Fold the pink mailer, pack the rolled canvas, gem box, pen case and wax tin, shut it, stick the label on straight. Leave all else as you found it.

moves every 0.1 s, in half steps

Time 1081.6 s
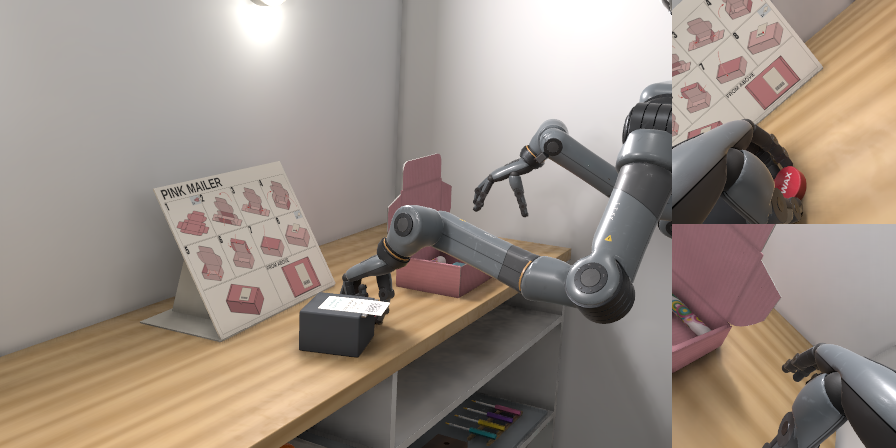C513 R605607781497600502408497540096t517487622i529606623m506607625r482607621e704601746 L518633652500600500585500448032t516480623i526430625m506432624r487458556e607598583

L502406500
L510388500
L527400499
L557432498
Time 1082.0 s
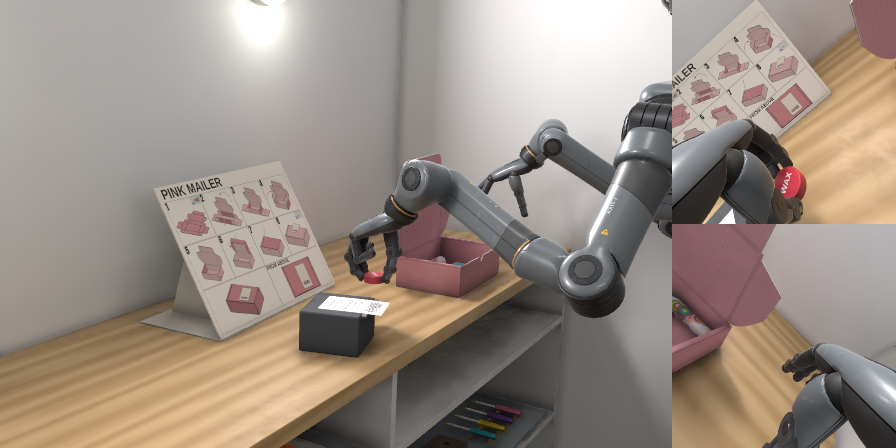C513 R605607781497600502408497540096t517487622i529606623m506607625r482607621e704601746 L521613652500600500585500448032t516480623i526430625m506432624r487458556e603595581

L585466501
L591490525
L584498552
L569502581
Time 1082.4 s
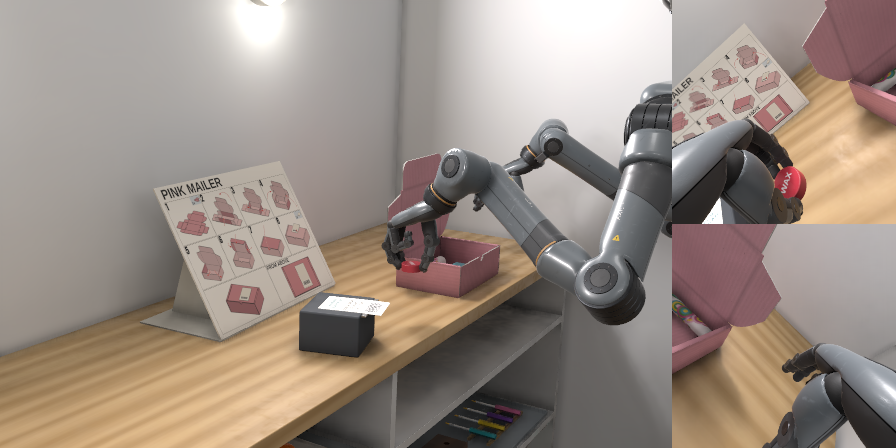C513 R605607781497600502408496540096t517487622i529606623m506607625r482607621e704601746 L539608657500600500585500448032t516480623i526430625m506432624r487458556e610597579

L555502601
L550502608
L550502608
L552500609
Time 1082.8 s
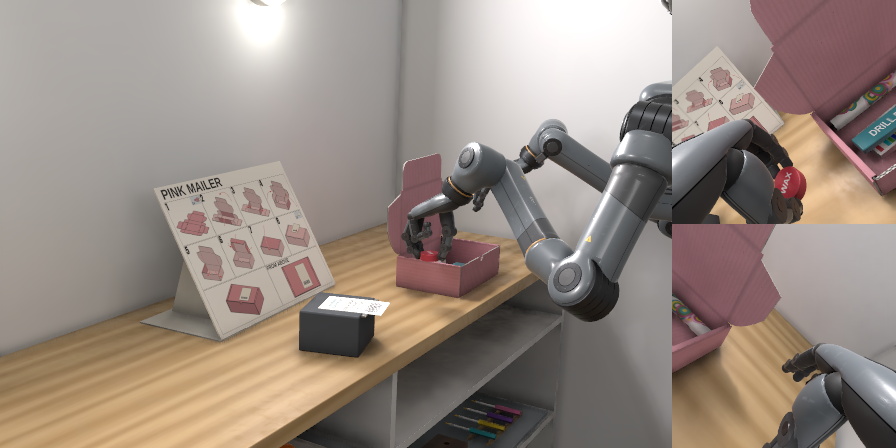C513 R605607781497600502408497540096t517487622i529606623m506607625r482607621e704601746 L552609683500600500585500448032t516480623i526430625m506432624r487458556e604601593

L552500609
L552500609
L550500608
L550500608
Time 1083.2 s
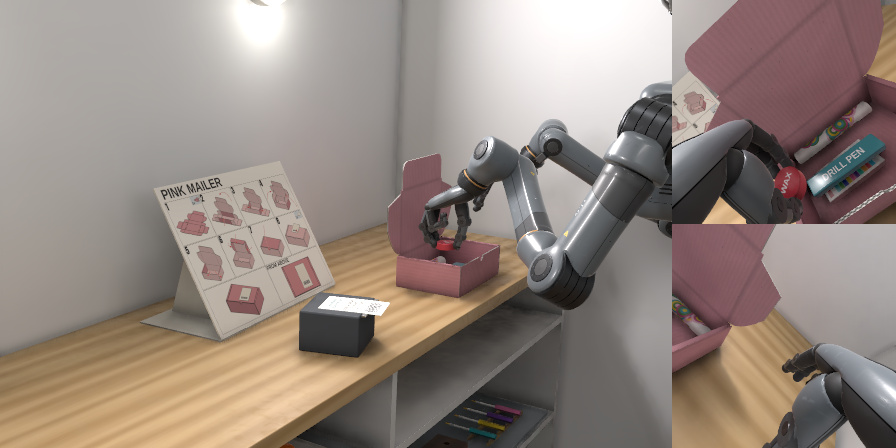C513 R605607781497600502408497540096t517487622i529606623m506607625r482607621e704601746 L562608704500600500585500448032t516480623i526430625m506432624r487458556e600602613

L552500609
L552500609e484480587
L550500607e458460576
L545508600e448448566
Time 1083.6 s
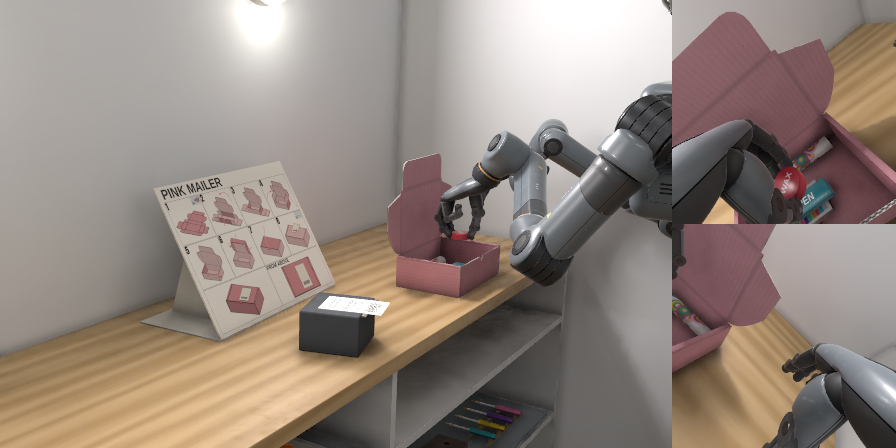C513 R605607782497600502408496540096t517487622i529606623m506607625r482607621e704601746 L573608728500600499585500448032t516480623i526430625m506432624r487458556e595597632

L539522586e453446557
L526552558e472466530
L513580529t502488498i499507498m500505498r500499500e497496506
L503584509e510512490
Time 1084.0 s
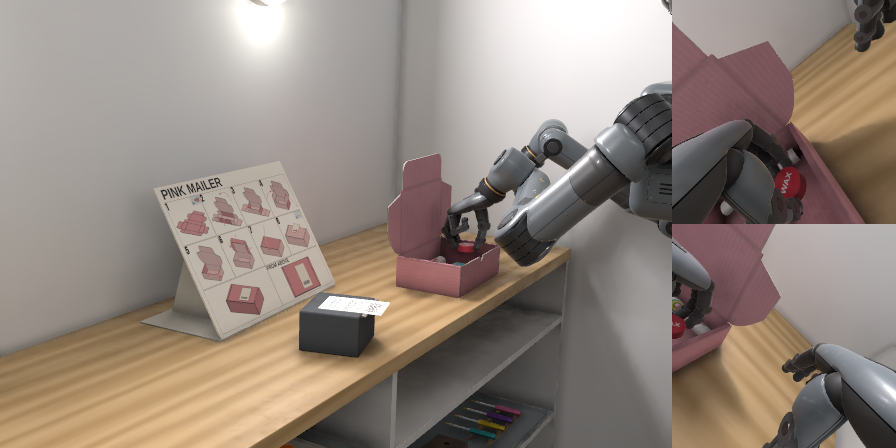C513 R605607782497600502408497540096t517487622i529606623m506607625r482607621e704601746 L579621742500600499585500448032t516480623i526431625m506432624r486457556e589590640

L500576500e511516486
L498558498
L498542498
L500522498
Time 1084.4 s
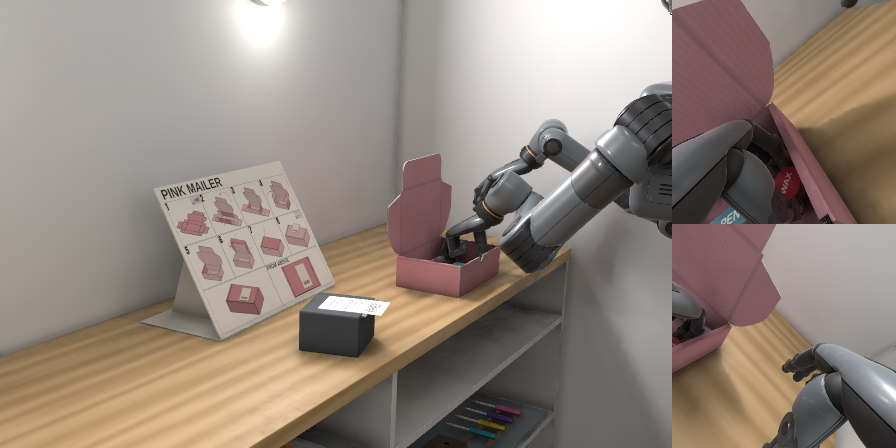C513 R605607781497600502408497540096t517487622i529606623m506607625r482607621e704601746 L579632742500600500585500448032t517480623i526431624m506432624r486457556e591593638

hold
hold
hold
hold
hold
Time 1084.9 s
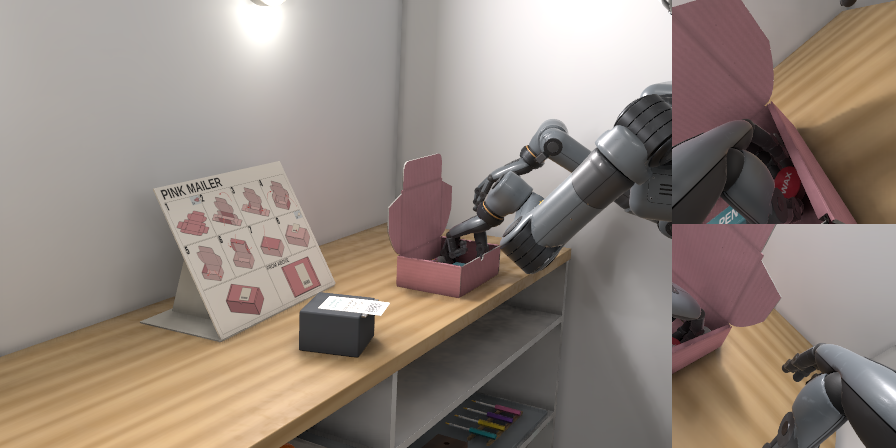C513 R605607781497600502408496540096t517487622i529606623m506607625r482607621e704601746 L579632742500600500585500448032t517480623i526431624m506432624r486457556e592593638

hold
hold
L500500500
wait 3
Lt501490499i500505499m500504499
Lt500497500i500502500m500501500
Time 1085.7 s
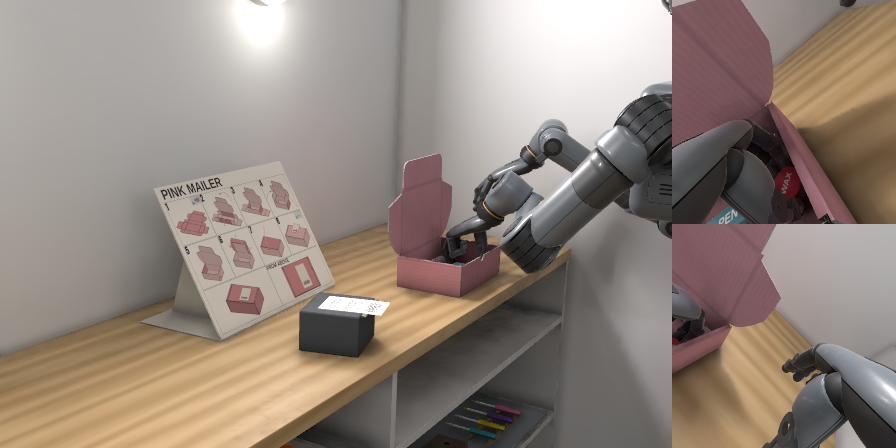C513 R605607781497600502408497540096t517487622i529606623m506607625r482607621e704601746 L579632742500600500585500448032t517480623i526431624m506432624r486457556e592593638

Lt500501500i500499500m500499500
Lt500501500i500499500m500499500
Lt500502500i500498500m500498500
Lt500502500i500497500m500497500
Lt500506500i501493500m500492500r500501502
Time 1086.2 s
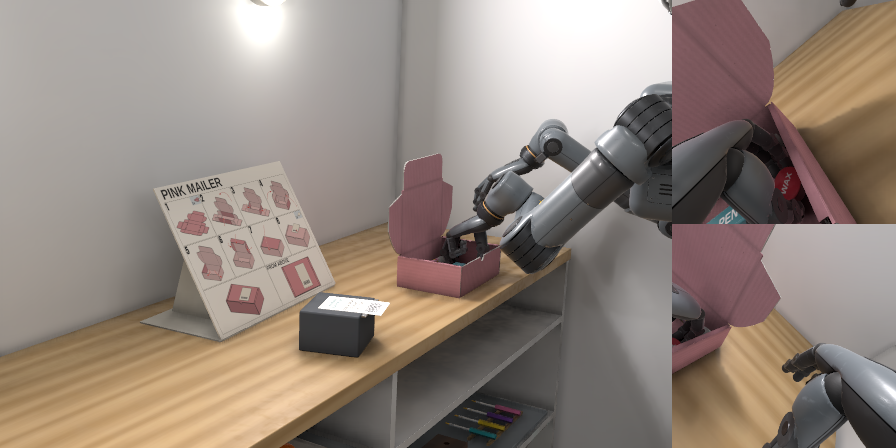C513 R605607781497600502408497540096t517487622i529606623m506607625r482607621e704601746 L579632742500600500585500448037t516482624i526428625m506430624r486457556e592593638

Lt500507500i501491500m500491500r500501505
Lt501507500i501491500r500503507
Lt500502500i501493500r500502507
Lt500498500r500501505
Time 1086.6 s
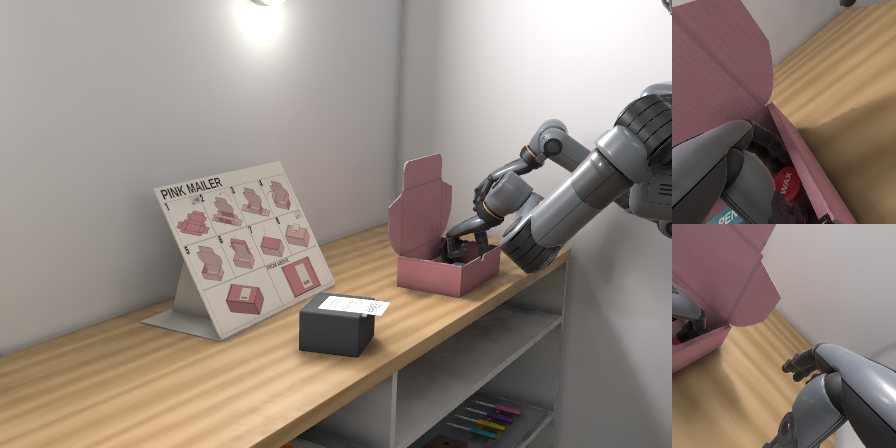C513 R605607781497600502408497540096t517487622i529606623m506607625r482607621e704601746 L579632742500600500585500448053t517489624i527419624m506421624r487460563e592593638

Li500501500r500500503
L500498500i500503500r500500502
L500490500t500496500i500502500m500501500
L498476500t500499500i500502500m500499500
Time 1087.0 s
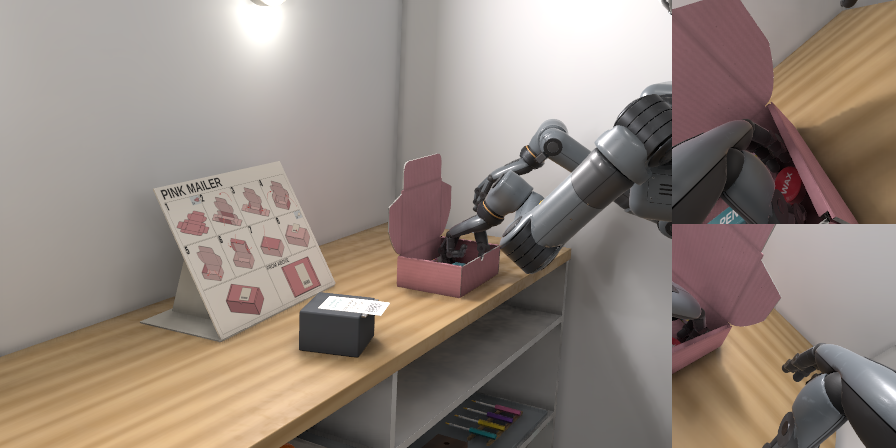C513 R605607781497600502408497540096t517487622i529606623m506607625r482607621e704601746 L579632742500600500585500448049t517486624i527420625m506421624r487460566e592593638

L498448498
L500422500m500499500
L500404500e480476519
L502404500e464458520
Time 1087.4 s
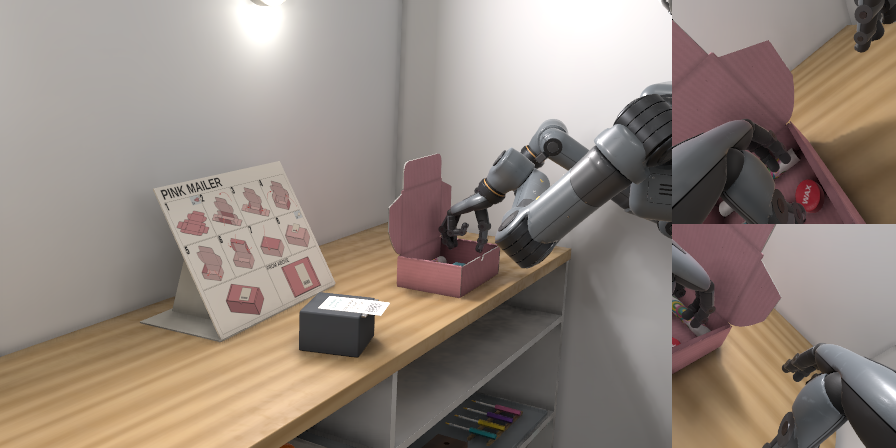C513 R605607781497600502408497540096t517487622i529606623m506607625r482607621e704601746 L579619742500600500585500448049t517486624i527421625m506420624r487460567e589590640

L500438500e469464513
L500478500e487486506
hold
hold
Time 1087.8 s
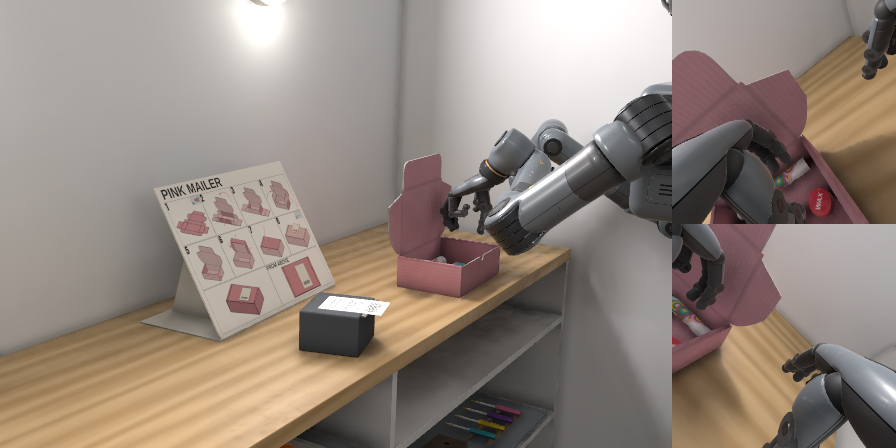C513 R605607781497600502408497540096t517487622i529606623m506607625r482607621e704601746 L579608742500600500585500448049t517486624i527421625m506420624r487460567e585585642

hold
hold
hold
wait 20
B496500500
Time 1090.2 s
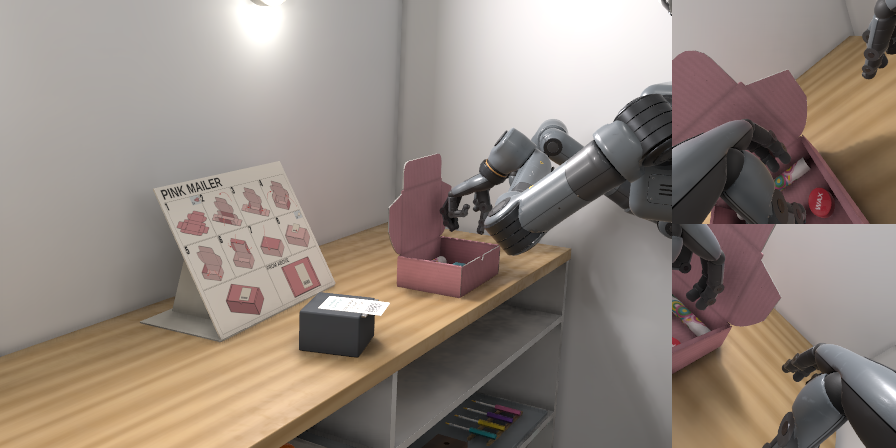C513 R605607781497600502408497540096t517487622i529606623m506607625r482607621e704601746 L579608742500600500585500448049t517486624i527421625m506420624r487460567e585585642

B483500500
B468500500
B459500500
B460500500
